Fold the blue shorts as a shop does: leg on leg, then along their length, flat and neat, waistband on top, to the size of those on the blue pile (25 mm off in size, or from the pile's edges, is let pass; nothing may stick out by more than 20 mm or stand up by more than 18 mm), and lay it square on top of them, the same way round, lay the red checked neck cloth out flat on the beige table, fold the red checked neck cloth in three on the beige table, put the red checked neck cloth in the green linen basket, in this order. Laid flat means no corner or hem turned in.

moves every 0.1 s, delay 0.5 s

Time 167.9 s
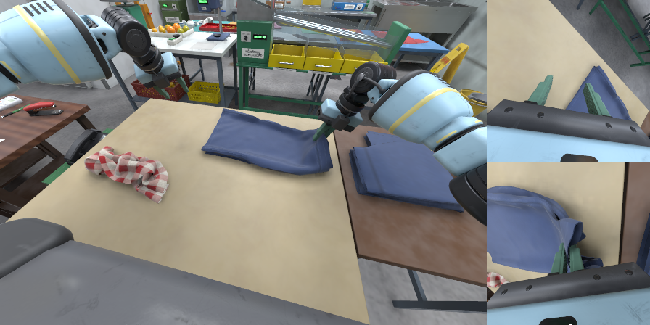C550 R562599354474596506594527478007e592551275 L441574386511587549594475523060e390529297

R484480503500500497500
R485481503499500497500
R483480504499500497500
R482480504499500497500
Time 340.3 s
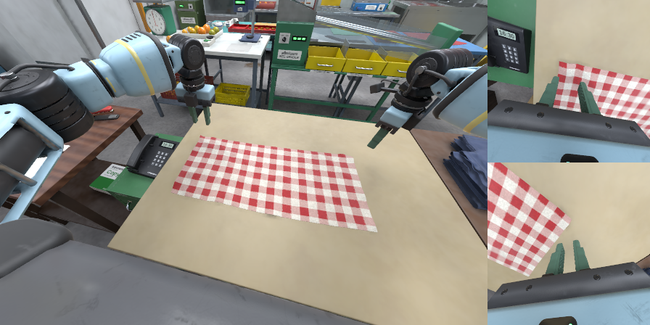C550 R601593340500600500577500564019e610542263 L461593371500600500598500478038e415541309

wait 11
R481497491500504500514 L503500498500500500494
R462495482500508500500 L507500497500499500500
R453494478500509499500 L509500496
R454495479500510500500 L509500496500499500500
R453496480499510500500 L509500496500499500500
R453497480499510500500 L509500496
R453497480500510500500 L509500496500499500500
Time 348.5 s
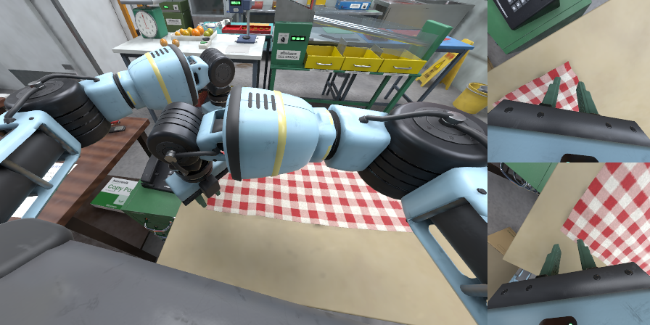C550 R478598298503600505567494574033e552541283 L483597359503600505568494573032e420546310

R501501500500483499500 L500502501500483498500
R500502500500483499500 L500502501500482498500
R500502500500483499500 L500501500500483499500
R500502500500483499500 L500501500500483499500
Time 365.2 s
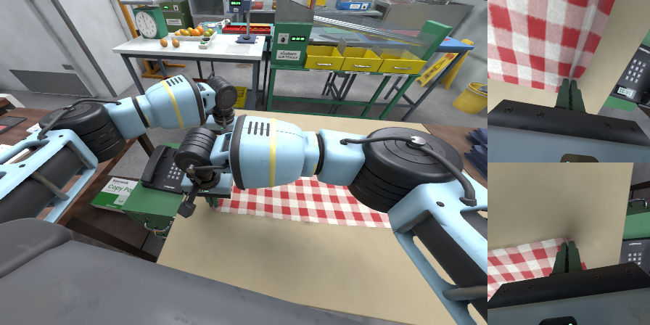C550 R478615302500600500400500509003e552550283 L483614358500600500400500509003e423556310

R501504500
hold
L500505500
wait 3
L499504500
hold
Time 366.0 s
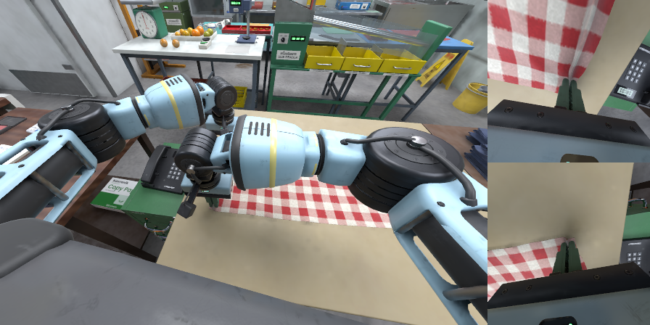C550 R478615302500600500400500509003e552550283 L483614358500600500400500509002e423556310

hold
R501492500 L501493500
R503481500 L502482500499499501500
R504474500500499502500 L505474500500499502500
R506475499501499504500 L506475499501500503500
R508477500502500505500 L509477499502500504500
R510478499503501506500 L510478499502500504500
R512479498503501507500 L512478499502500505500
R513479498503500508500 L512479499502500506500
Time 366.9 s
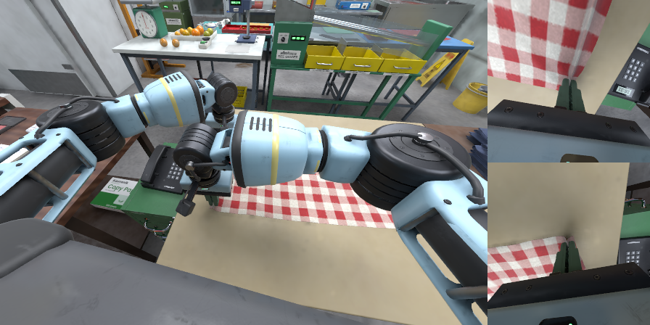C550 R479610301500600500400500509003e554547283 L483609358499600500400499508002e424553310

R514481499503500508500 L514480498502501507500
R514482499502500508500 L514482498503501507500e522484500
R516482498502500508500 L516483499503500507500
R516484498502500508500 L516484499503500506500
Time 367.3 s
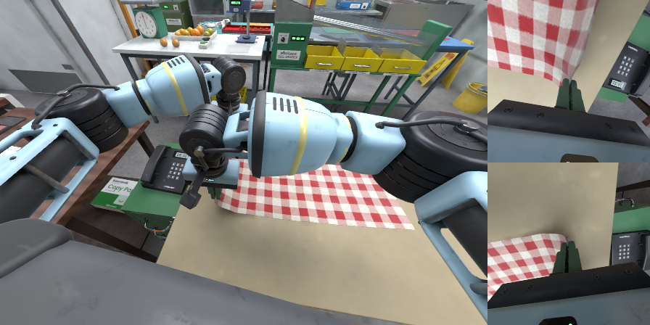C550 R483600301491600504401491509003e564543283 L487599357494600502401494508002e429548311

R511490499502500505500 L511490498
hold
hold
L499500501
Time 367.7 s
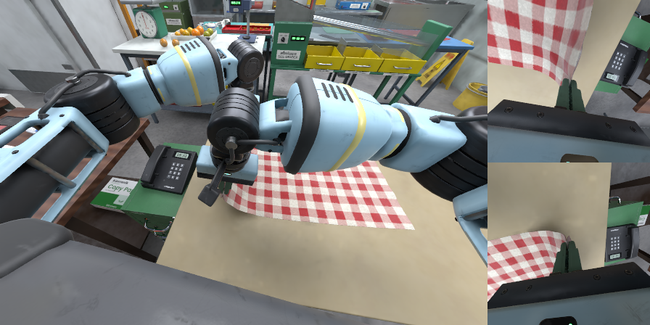C550 R489591300480598508403479508003e577542281 L493590357484599506402484509002e439541311

L500500500500500501500
L501500500
hold
hold
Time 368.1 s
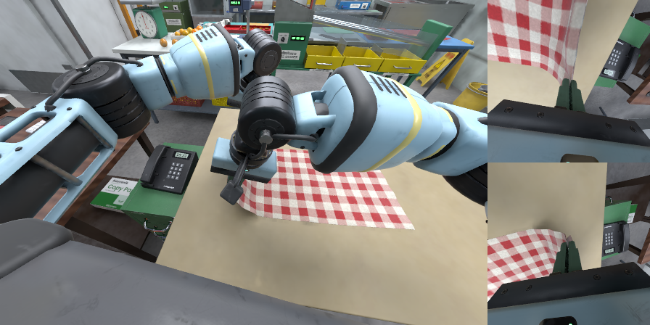C550 R492587300474596510404473507003e581542279 L497587356480598508402479508002e443539311

hold
hold
hold
R499501501
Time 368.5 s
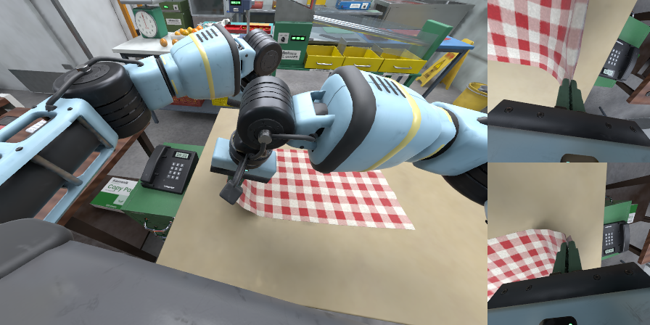C550 R492587300474596510404473507003e581541279 L497587356479598508403479508002e443539311

hold
R500500500
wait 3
B500496500
B501490500
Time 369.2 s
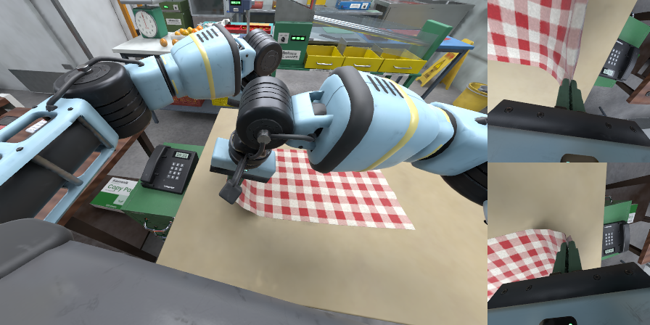C550 R492588300474596510404473507003e581542279 L497587356479598508403479508002e443539311

B502483500
B503477500
B503473500
B503469500
B504467500
B504465500
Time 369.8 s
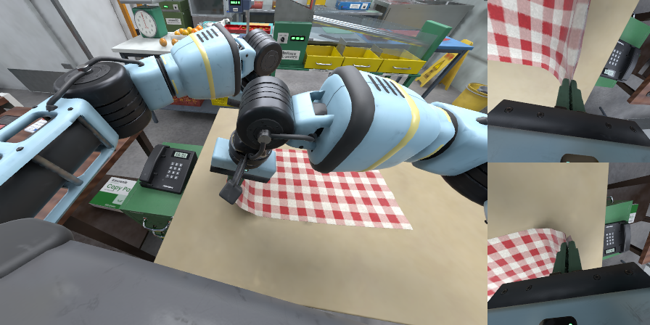C550 R492588300474596510404474508003e582542279 L497587356480598508403479508002e444539311

B504464500
B504465500
B503467500
B503470500
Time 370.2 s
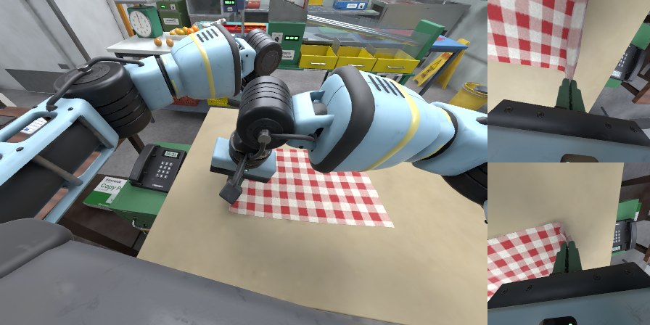C550 R492588300474596510404473507003e581542280 L497587356480598508403479508002e444539311

B503474500
B503479500
B502484500
B501490500
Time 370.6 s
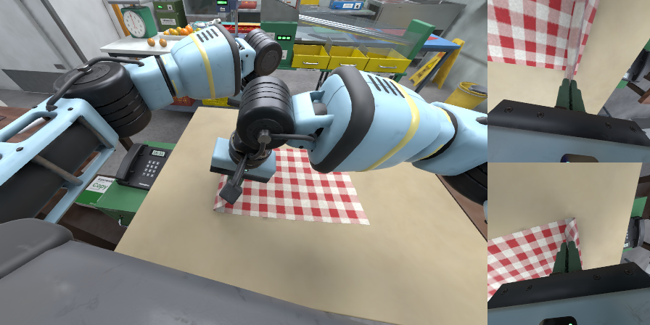C550 R492588300474596510404473507003e581542279 L497587356479598508403479508002e443539311

hold
hold
hold
hold
